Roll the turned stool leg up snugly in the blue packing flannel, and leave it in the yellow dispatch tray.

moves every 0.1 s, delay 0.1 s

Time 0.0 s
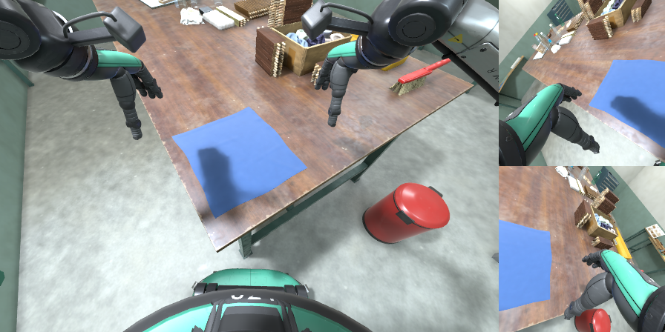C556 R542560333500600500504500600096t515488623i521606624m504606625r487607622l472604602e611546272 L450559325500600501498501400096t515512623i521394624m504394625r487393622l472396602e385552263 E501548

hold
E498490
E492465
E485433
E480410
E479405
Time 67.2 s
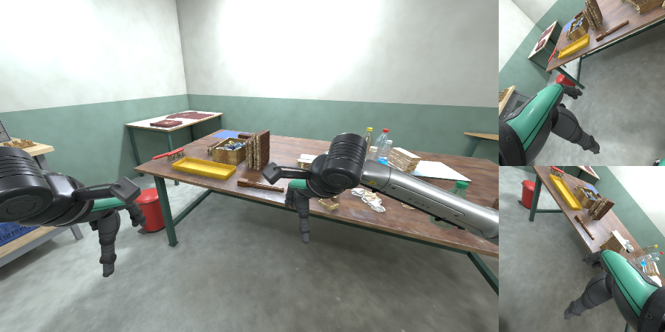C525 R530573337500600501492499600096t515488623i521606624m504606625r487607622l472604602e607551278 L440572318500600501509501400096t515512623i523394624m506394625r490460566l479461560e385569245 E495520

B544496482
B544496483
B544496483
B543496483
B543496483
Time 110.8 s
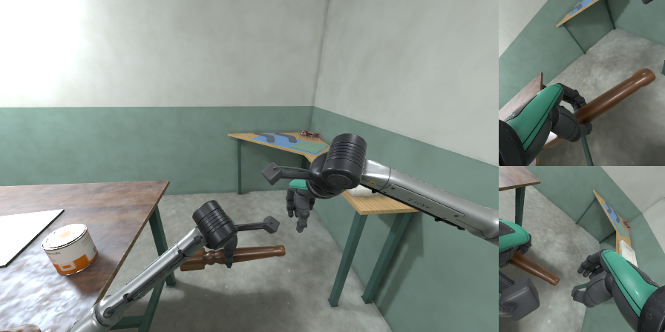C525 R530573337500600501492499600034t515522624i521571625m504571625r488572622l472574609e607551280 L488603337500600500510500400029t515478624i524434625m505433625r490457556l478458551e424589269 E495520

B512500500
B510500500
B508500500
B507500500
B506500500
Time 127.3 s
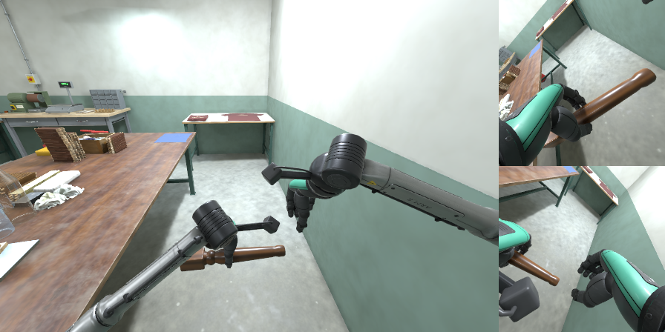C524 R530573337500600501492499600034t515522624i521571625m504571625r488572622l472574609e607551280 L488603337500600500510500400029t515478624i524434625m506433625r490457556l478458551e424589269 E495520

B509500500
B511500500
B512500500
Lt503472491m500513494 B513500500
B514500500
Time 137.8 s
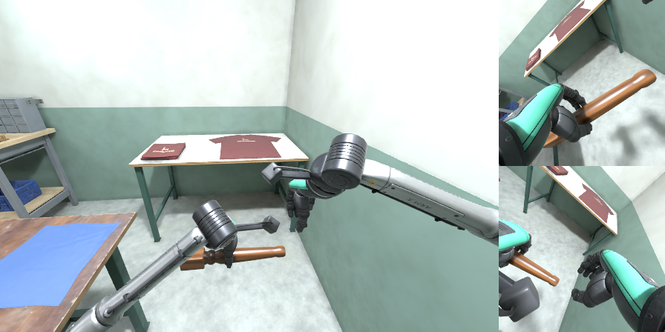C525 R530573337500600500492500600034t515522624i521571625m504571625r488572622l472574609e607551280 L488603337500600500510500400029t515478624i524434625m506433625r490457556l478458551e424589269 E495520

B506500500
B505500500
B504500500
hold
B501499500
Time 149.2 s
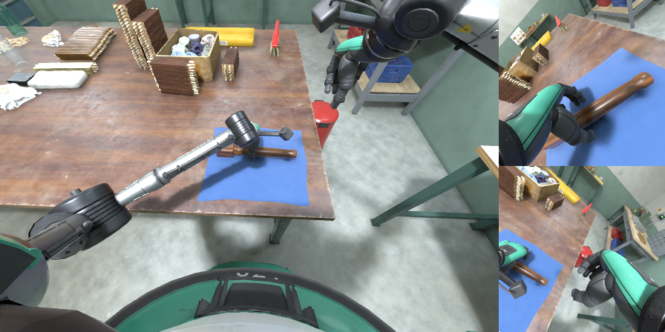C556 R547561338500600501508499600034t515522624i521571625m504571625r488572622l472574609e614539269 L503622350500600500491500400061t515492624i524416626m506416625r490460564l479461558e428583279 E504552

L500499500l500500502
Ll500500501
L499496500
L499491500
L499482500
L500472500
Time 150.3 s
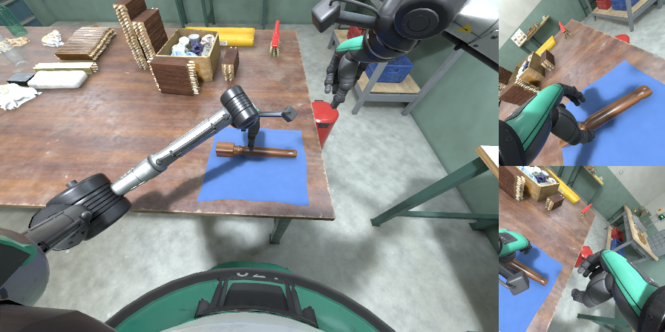C556 R547561338500600501508499600034t515522624i521571625m504571625r488572622l472574609e614539269 L503607350501600499490500400060t515491624i524416626m506416625r490460566l479461559e428580283 E504552

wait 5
Lt500501500i499499500
Lt500505501i498494501m499512496
Lt500513500i495486500m499530481
Lt500517499i494483499m499536462
Lt500515498i494487497m500525460
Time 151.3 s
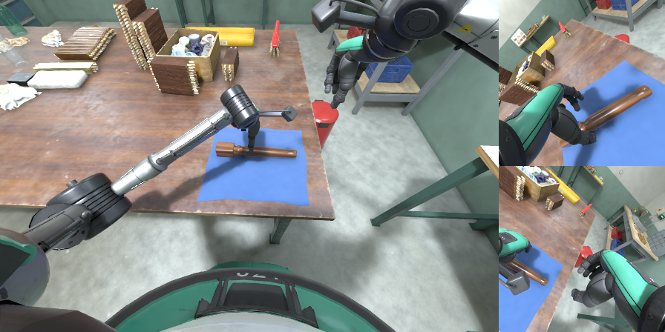C556 R547561338500600501508499600034t515522624i521571625m504571625r488572622l472574609e614539269 L503607350500600499490499400063t515500625i520404626m505440612r490460566l479461559e428580283 E504552

Li498493498m501509475
Li498497499m501503490
Lm501501494
Lm500500496
hold
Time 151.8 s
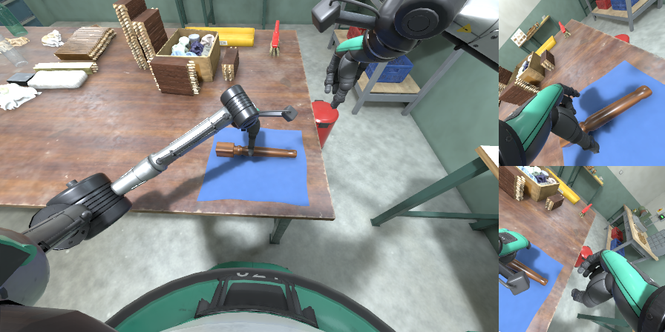C556 R547561338500600501508499600034t515522624i521571625m504571625r488572622l472574609e614539269 L503607350500600499490499400071t515512623i516394624m506457576r490460566l479461559e428580283 E504552

Ri500501500
Rt500494501i499508502m500493496r500497499l500499500
Rt499482502i497520502m501481482r501482489l502489497
Rt500473500i495527499m502474462r502472471l505474485
Rt500474497i495524496m501484461r502475454l507467464
Rt500483497m501495475r502488462l504478459
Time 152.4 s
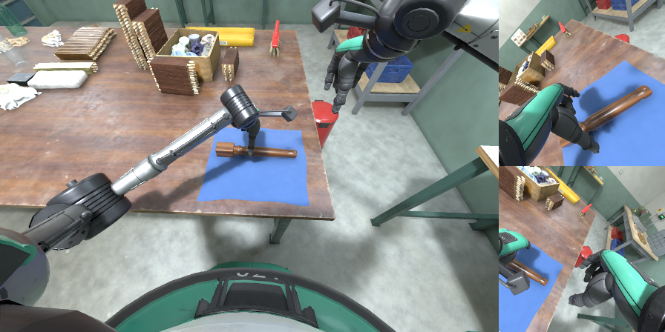C556 R547561338500600501508499600051t514504626i518592627m505550604r488552607l475559604e614539269 L503607350500600499490499400072t515512623i515394624m506457575r490460566l479461559e428580283 E504552

Rt500492498m501498490l501493472
Rm500499494l500500489
Rr500500498
Rm500500497r500500498l501500498
Rr500500498
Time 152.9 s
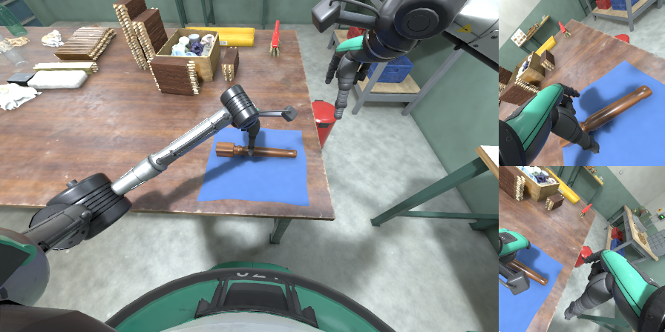C556 R547561338500600501508499600071t515488623i515605624m506544575r490540569l479538563e614539269 L503607350500600499490499400072t515512623i515394624m506457575r490460566l479461559e428580283 E504552

R498501499499500502500r500500498l500500498
R494502497498499504500
R490503496496498506500r500501499l500501499
R486503494495497509500
R482504492493497512500l500501499e501502498
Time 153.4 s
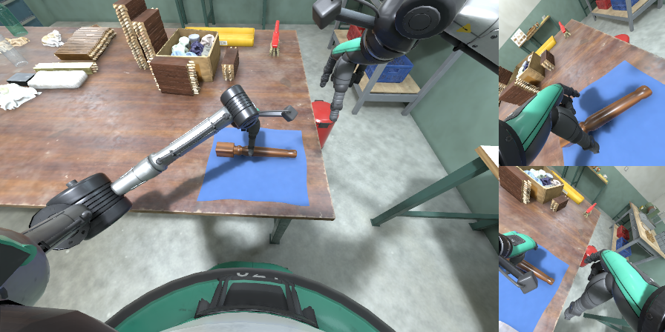C556 R544562336493600496506504600071t515488623i515606624m506543574r490540566l479538560e614540269 L503607350500600499490499400072t515512623i515394624m506457575r490460566l479461559e428580283 E504552

R479503490492497515500e501502498
R475501488490497518500e501504498
R472499485488497521500e500506498
R470493484487498524500e501505497 L500500500
R469488483485499526500e501506497
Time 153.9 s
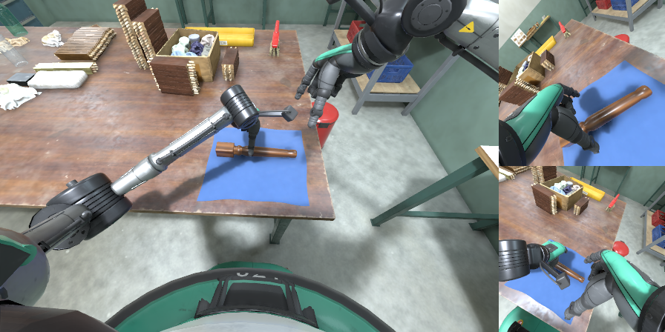C556 R529562329463590478496522598071t515488623i515606624m506543574r490540566l479539560e614542269 L503607350501600499490499400072t515512623i515394624m506457575r490460566l479461559e428580283 E504552

R468482483484500529500e500507497
R469475484482500531500e500507496
R472468487480502533500e500508496
R475462492476505537500e500510495
R479465502470511541500e502514491
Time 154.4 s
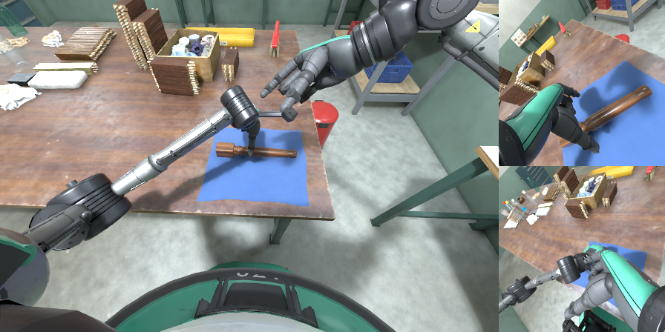C556 R511548321422546457478544587071t515488623i515606624m506543574r490540566l479539560e614545267 L503608350501600499490499400072t515512623i515394624m506457575r490460566l479461559e428580283 E504552

R488475518464518542500e502516488
R499488533459523540500e502517486
R511498544455527539500e502517485
R521502551452529540500e502514487
R527498554449528542500e501509492
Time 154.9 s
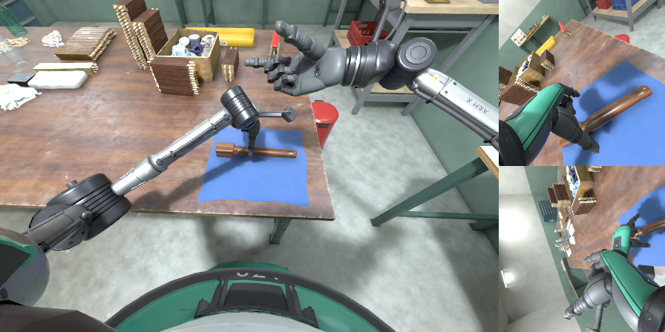C556 R509536337411456494460573556071t515488623i515606624m506543574r490540566l479539560e615553261 L503608350500600499490499400072t515512623i515394624m506457575r490460566l479461559e428580283 E504552

R531495554447526544500
R534500551446524547500 L499499500
R537515546445524548500
R538531538446524548500
R537544527448524547500e498501503
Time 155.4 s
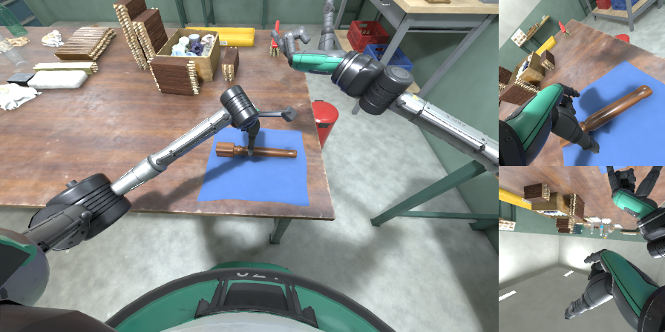C556 R530538367481445581416552516071t515488623i515606624m506543574r490540566l479539560e614556260 L502608350501600499490499400072t515512623i515394624m506457575r490460566l479461559e428580283 E504552

R533555516449525546500e499499503
R530560504451527544500e498499504
R526558495454528541500e498498504
R524543491460526536500e500493505
R521524492467523531500e502487506
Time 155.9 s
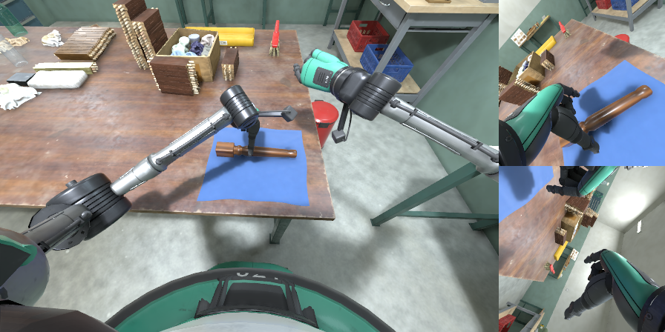C556 R549570371536537586409495540071t515488623i515606624m506543574r490540566l479539560e613557262 L502608350500600499490499400072t515512623i515394624m506457575r490460566l479461559e428580283 E504552

R517513492471521527500e503486506
R513507490475519525500e503486505
R509504488477517523500e503487504
R507501487478516520500e502488504
R504498486480515518500e502489503
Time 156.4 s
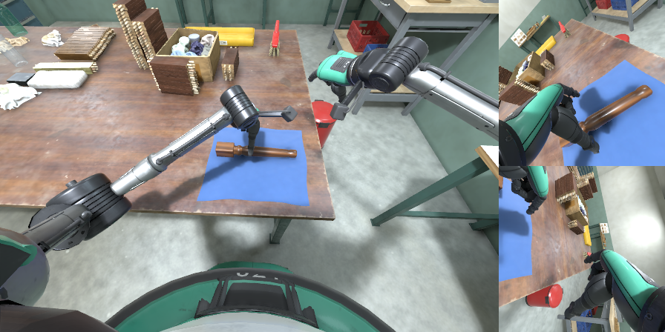C556 R557578364528586542436484575071t515488623i515606624m506543574r490540566l479539560e615550264 L502608350500600499490499400072t515512623i515394624m506457575r490460566l479461559e428580283 E504552

R502497486482514516500e502490502
R501496486484512514500e502491501
R500494488486510512500e501492502
R499495490488508510500e501494501
R499496491491506508500e501495501
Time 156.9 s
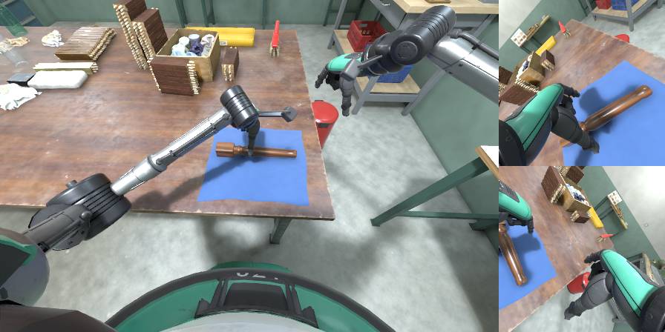C556 R556577356508599510458494591071t515488623i515606624m506543574r490540566l479539560e616545265 L502608350500600499490499400072t515512623i515394624m506457575r490460566l479461559e428580283 E504552

R499495493493505505500e501496500
R500497495495503503500
R499497498498501502500
hold
hold
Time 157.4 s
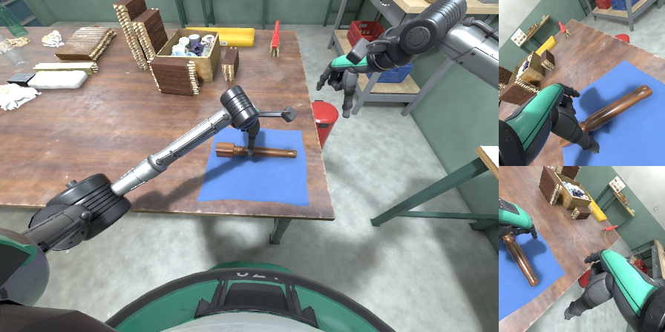C556 R556575353500600500464500593071t515488623i515606624m506543574r490540566l479539560e616543265 L502608350500600499490499400072t515512623i515394624m506457575r490460566l479461559e428580283 E504552

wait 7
R499503502500498500500t500504501i500489502 L498500503500503500500t500496501i499510502
R497508504500495500500t500510501i500483502 L494500506501508500500t500490501i499516502
R494514508500491500500t500511501i500484501 L489500512501514500500t500488501i500515501
R491519512500488500500t500513500i500488500 L485501516500519500500t500487500i500511500
R489524515500484500500t500512500i500489500 L482501519500522500500t500489500i500511500
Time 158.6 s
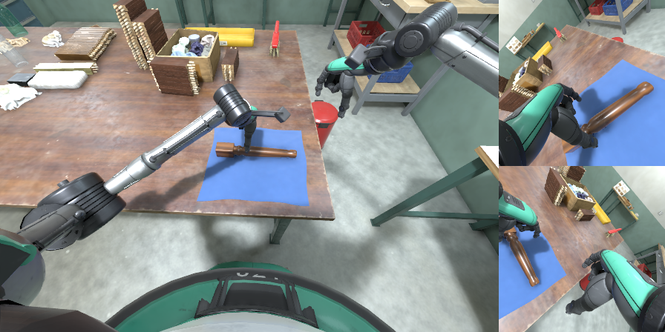C556 R554579355500600500457500590054t515497624i515589626m506543574r490540566l479539560e615545267 L500608352500600500479500402054t515502624i515410626m506457575r490460566l479461559e425579283 E504552

R488528517500481501500t500512500i500488500 L481501520500524499500t500488500i500511500e479485504
R488530518500480501500t500512500i500489500 L481500521500525499500t500488500i500511500
R488530519500480500500t500511500i500495500 L480501521501526499500t500489500i500505500
R488530519501481500500t500510500i500496500 L480501521501526499500t500491500i500506500
R488529518501481500500t501501500i501494499r500500499 L481500521500525499500t500499500i500506499m500500499
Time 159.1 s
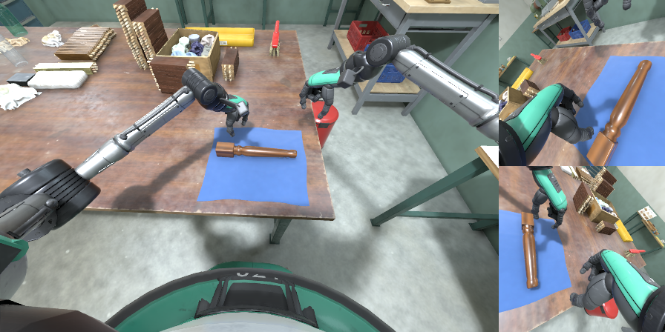C556 R548594364500600499429501571027t515516624i515573626m506543574r490540566l479539560e605551275 L490609363499600500439499421028t515484624i515425626m506457575r490460566l479461559e416571285 E504552

R489528517501482500500t501511498i502483497m500500498r500500497l500500498 L481500520500525499500t501491498i502516497m500500497r500500498l500499498
R490527515501483500500t500502500i500501500m500501500r499500500l501500500 L481501520501525499500t500497500i500501500m500499500r500500501l501500500
R493525512501487500500t500509499i500496499m500500499r499500500l500500499 L482502519501524499500t500493499i500504499m500499500r501500500
R495522508501491500500t500497501i499508501m500500501r500500501l500500501 L484504517501522499500t500502501i499493501m500500502r500500501l500500501
R497519504501495500500m500500501 L489508512501517500500
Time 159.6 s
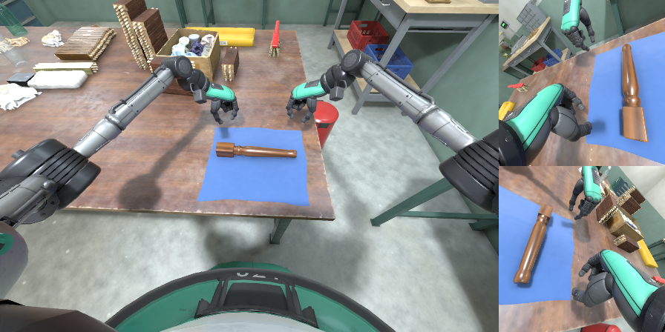C556 R543609373500600499411500545015t515525624i516566625m506544573r490540565l479539559e590556285 L479609374500600500410500456016t515476624i516433625m506456573r490460566l479461559e420565292 E504552

R499517501r500500501 L493512508501511500500
R501516500 L497516504t500501500
R500516500 L499520501500501500500
R500514501 L500520500
R500512500 L500518500
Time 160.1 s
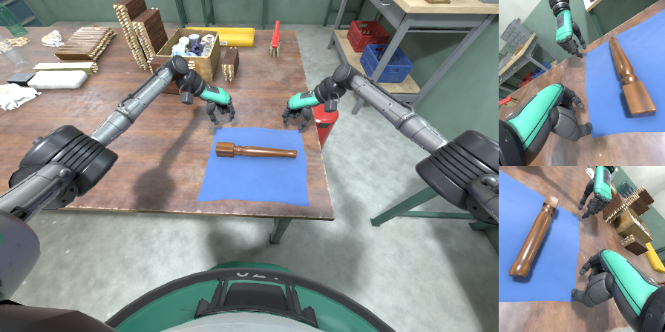C556 R542619374500600500409500541020t515522625i515571625m506544574r490540566l479539560e584559287 L475617379500600500404500472020t515478624i515429625m506457575r490460566l478461559e427563296 E504552

R500509500 L500513500
R500506500 L500508500
L500504500
L500501499
hold
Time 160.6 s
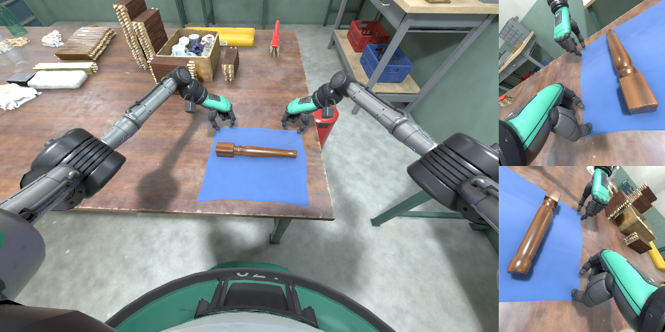C556 R542624374500600500409500541020t515522625i515571625m506544574r490540566l479539560e582560287 L475623379500600500404500472020t515478624i515429625m506457575r490460566l478461559e429564296 E504552

hold
R500499497e506497500 L498500497
R500498494500499500500e509498497 L497499495
R500499493 L498499496
R500501493500499500500
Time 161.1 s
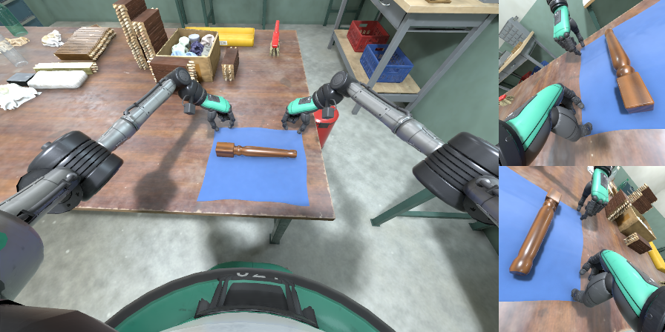C556 R542623373500600500409500541020t515522625i515571625m506544574r490540566l479539560e584559286 L475623378500600500404500472020t515478624i515429625m506457575r490460566l478461559e427565295 E504552

L500500499
R500500499
hold
hold
hold
hold
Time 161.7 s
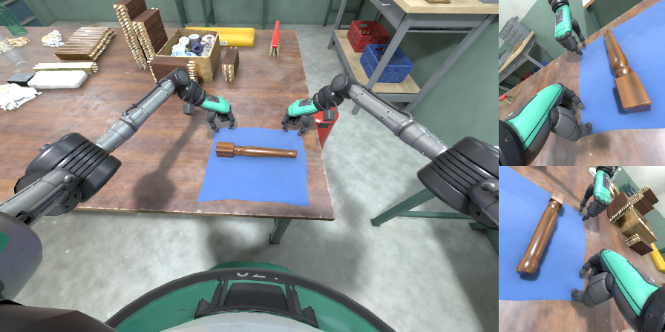C556 R542624371500600500408500540020t515522625i515571625m506544574r490540566l479539560e585560285 L475623377500600500404500472020t515478624i515429625m506457575r490460566l478461559e427566294 E504552

R500501500 L500501500
R500502500 L500502500
R500502500 L500502500
R500502500 L500502500
R500502500
R500502500 L500502499500499500500
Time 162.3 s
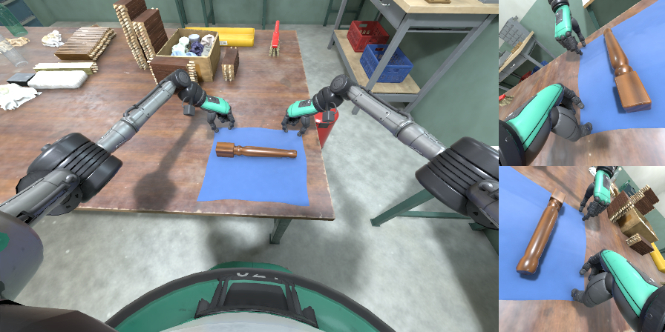C556 R542625371500600500408500540020t515522625i515571625m506544574r490540566l479539560e585560285 L474624377500600500404500472020t515478624i515429625m506457575r490460566l478461559e427566294 E504552

R500502499 L500502499
R500502499 L500502500
L500502500
R500502500
L500502500
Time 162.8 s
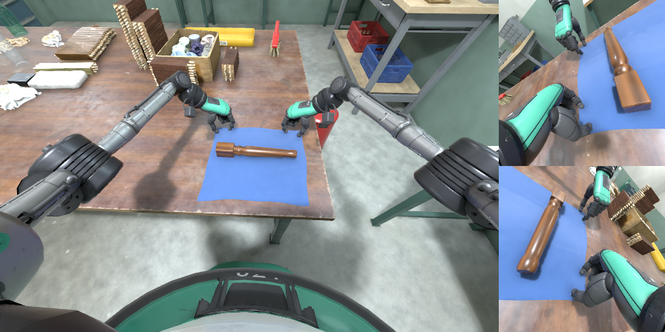C556 R542626371500600500408500540020t515522625i515571625m506544574r490540566l479539560e585561286 L474625377500600500404500471020t515478624i515429625m506457575r490460566l478461559e428566294 E504552

hold
Rt500500499
hold
Rt500504500i500498500 Lt500497500i500502500
R498502501i500496500 L503501501t500495500i500504500
R495502502 L505502502i500504500
R494502503t500504500i500496500 L506502502t500495500i500504500
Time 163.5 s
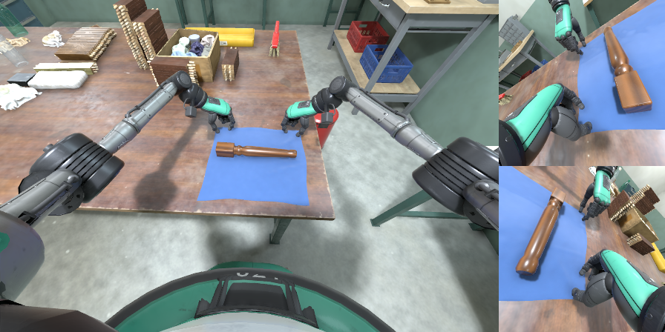C556 R541626372500600500408500540017t515524624i515568625m506544574r490540566l479539560e584561286 L475625378500600500404500471016t515475624i515431625m506457575r490460566l478461559e428566295 E504552

R495503502t500505500i500496500 L505502501t500496500i500504500
R496502502 L505502501t500496500i500504500
R496502502t500505500i500496500 L504502501t500495500i500505500
R496502502500500500500t500505500i500496500 L504502501i500505500
R497502501t500505500i500496500 L504503501t499495500i500505500
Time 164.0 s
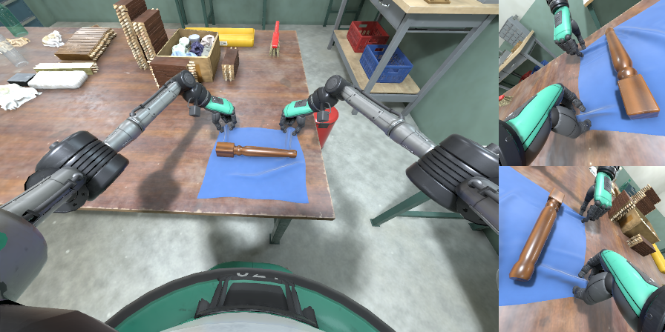C556 R539626373500600500408500540009t515529625i516563625m506544574r490540566l479539560e582561287 L477625378500600501404500471008t515470625i516438625m506457575r490460566l478461559e430566296 E504552

R497502501t500505500i500496500 L503502501t499495500i500505500
Rt500506500i500496500 L502502501t500495500i501505500
R498503501t500506499i500496500 L502503501t500494500i501505500
R498502501t500506499i500495500 Lt500494500i501505500
Rt500506500i500495500 L501502500t500494500i500505500
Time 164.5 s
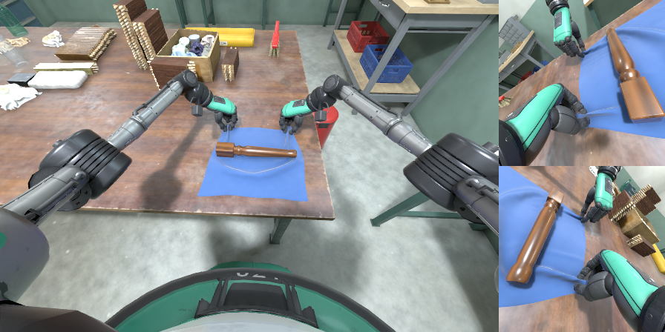C556 R538626373500600500408500540000t515536624i516556625m506544574r490540566l479539560e581560288 L479625379500600501404500471000t515464625i517445626m506457575r490460566l478461559e432565296 E504552

Ri500495500 Lt500493499i500505499
Rt500504500i501495499 Lt500492499i501506498
R501503500t500507499i501494498 Lt501493498
Rt500508499i501496499 Lt501486495i502512496m500500498r500500498l501500499
Rt500508497i501491497m500500499r500500499 L499503500t502479492i503518493m500500497r500500497l501500497
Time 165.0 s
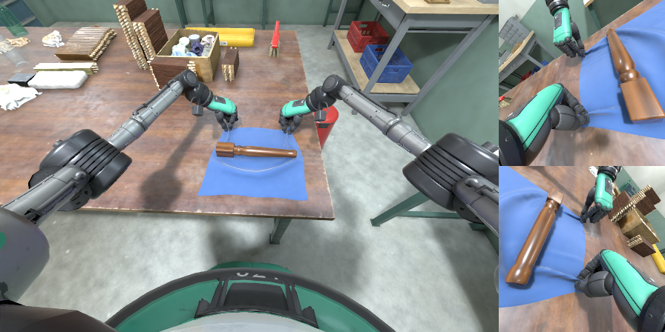C556 R538626373500600500408500540000t515539625i516554626m506544574r490540566l479539560e580560288 L479625379500600501404500471000t515462626i517448626m506457575r490460566l478461559e432565296 E504552

R500503501t502514494i503484494m500500497r500500497l500500497 Lt502477491i503520491m500500497r500500497
Rt502520491i504478491l501500497 Lm500500497r500500497l501500497
Rt502521492m500500497r500500497 Lm500500497r500500497
Rm500500497r500500497l501501498 Lm500500497r500500497l500500498
Rm500500497l501501498 Lm500500497r500500497l500500498
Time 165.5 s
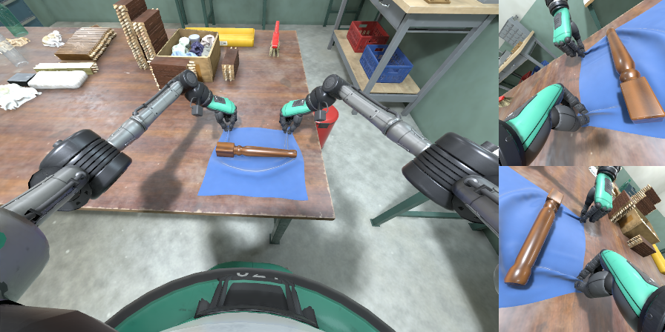C556 R538626373500600500408500540000t515539625i516553626m506544570r490540563l479539557e580560288 L479625379500600501404500471000t515461625i519448626m506456569r490460561l479461555e432565296 E504552

Rm500500497r500500497l500500498 Lm500500497l500500498
R501501500m500500497l500500498 L500501499m500500497r500499497l500499498
R501496498502500500500m500500497r500501497l500500498 L500495498502500500500m500500497
R500489494505500500500m500500497l500501498 L499487495505500500500l500499499
R499477488508500499500m500500497r500501498l500501498 L497476490508500499500m500499498r500499499l500499499
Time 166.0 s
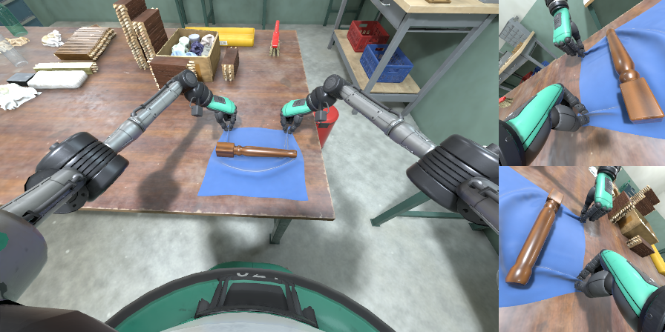C556 R538624372500600502408500540000t515539625i516553626m506544566r490541558l479540553e582561286 L479624378500600503404500472000t515461625i519448626m506456565r490459557l479460552e430566295 E504552

R499470482511500499500m500501498r500501498 L496468483512500499500
R498468474514500500500l500501499 L496466475515499499500r500499499l500499499
R498471468516500500500r500501499 L496471468517499499500r499499499
R498477463517500499500r500502499 L495479462518500498500r499498499
R497485459518500499500 L495488459519500498500
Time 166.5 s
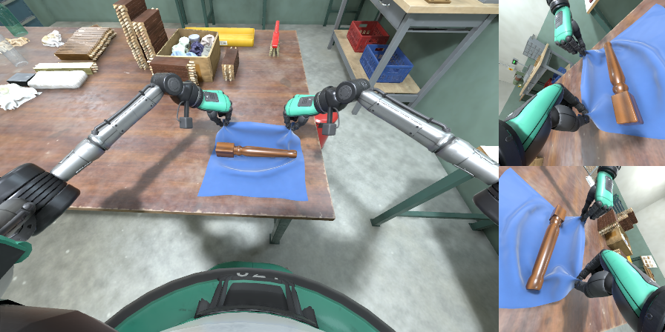C556 R537609361503596527408492539000t515539625i516553626m506545563r490542556l478542551e602560274 L478608366501596529404510473000t515461625i519448626m506455563r490458556l478458551e410570282 E504552

R497495457519500499500 L495499459521499498500
R497505458521500499500 L496509462523499498500
R497515462522500499500 L497516468523499498500
R497520469522499499500 L497520476522500499500t502479492
R497523479519499499500 L498519486518500499500
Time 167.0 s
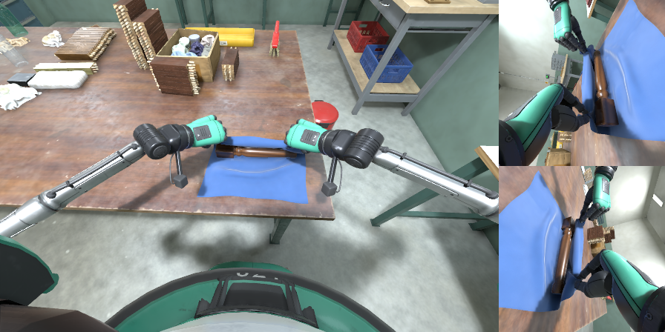C556 R535609341505579561408480534000t515539625i516553626m506545563r490543556l478542551e616562251 L477610348505577564405523480000t515461625i519448626m506455563r490457556l478458551e392572257 E504552

R499522488516500499500 L498517493514499499500
R500517495510501499500 L498512497508499500500
R501511498505501499500 L499507498
L500503500501500500500
R501502500501500500500
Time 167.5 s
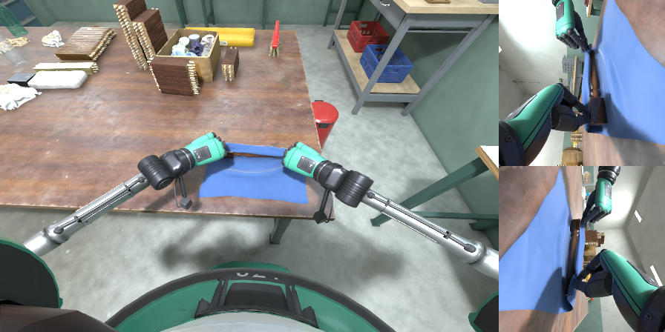C556 R535617337506565576407475529000t515539625i516553626m506545563r490543556l478542551e613573237 L476616345506565576405527484000t514461625i519448626m506455563r490457556l478458551e393578245 E504552

R500500500 L499501500
hold
Li501521491
Rt502516494i503485494m500500501r499499501l500500501 Lt502485494i500515493m500500501r500501501l500501501
Rt501501498i501500499m500499505r499500503l501498504 Lt502500498i498500498m500501505r500502504
Rt500487499i498517500m500500506r500497508l501498506 Lt502514500i498483501m500500506r500501506l501502505
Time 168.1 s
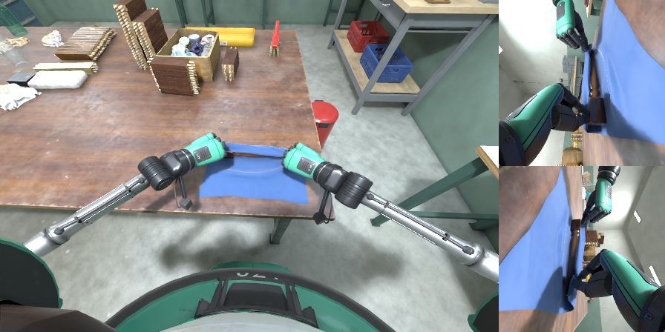C556 R535617337506564576407475528000t515539625i517553626m506545563r490543556l478542551e612574236 L476616345506564576405528484000t513460625i517447626m506455563r490457556l478458551e393578245 E504552

Rt499483500i497518500m500499508r500498506l501498506 Lt503518500i499482499m500501509r500501506l501502507
Rt499484500i498515499m500499507 Lt502519501i499484500r500501503
Rt500493500m500499504r500500502 Lt503515500i500494499r500500502l501500504
Ri500501500m500500502r500500502l500500502 Lr500500502
Rr500500502l500500501 Lt500499500
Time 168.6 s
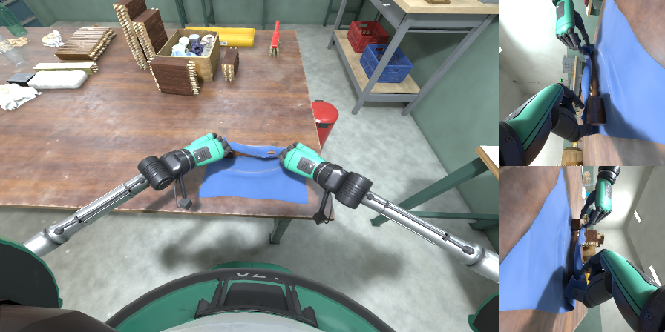C556 R535617337506564576407475528020t515522624i515571625m506543574r490541564l479539558e612574236 L476616345506564576405527484022t515480624i515428625m506457574r490459563l479461559e393578245 E504552

R500500499r500500502 L500499499t499496500r500500502
R500499498 Lr500501501
L500499498r500501501
R500499498499500500500 L500499498499500500500t500499500
R500499495493500500500 L500498495493500500500
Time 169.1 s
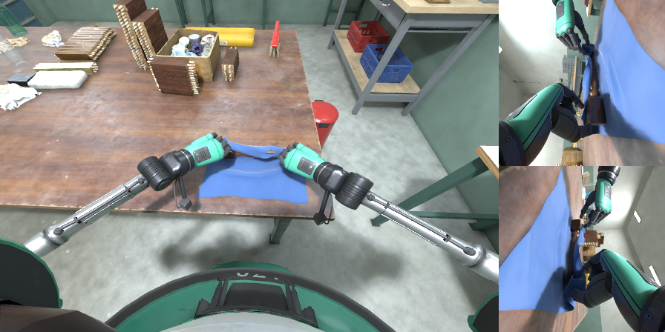C556 R535617336506564576407475528020t515522624i515572626m506543574r490540566l478539559e613573235 L476616344506564576405528484021t515479624i515429625m506457574r490460566l479461560e393578245 E504552

R499498492486500501500 L501497491487500501500
R500494489483500501500 L500494488484501501500
R500490486484500501500 L500489486484501501500
R500487486489500500500 L500487487489500501500
R500487489 L500487490495500500500
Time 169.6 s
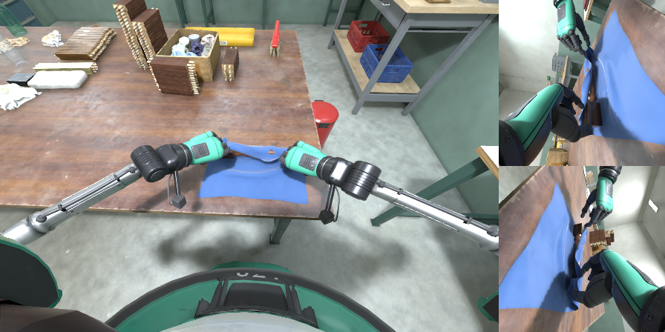C556 R534615331505579560408480534020t515522624i515572626m506543574r490540566l478539559e618564242 L476614339505579561405522479020t515478624i515429625m506457574r490460566l479461560e389571249 E504552

R500491494 L499490494
R500496498
hold
hold
hold
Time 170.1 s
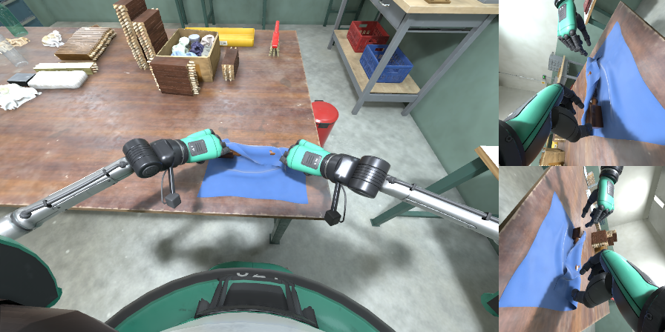C556 R534612328505582557408482534020t515522624i515572626m506543574r490540566l478539559e619561242 L476610336505582557405521478020t515478624i515429625m506457574r490460566l479461560e387569250 E504552

R500500496495498500500 L502494507499501500500
R501501492490496500500 L504489517497501501500
R503502488484495500500 L507488528490503502500
R505504485479494500500 L511491534483505503500
R505504483476493500500 L515493536478507503500
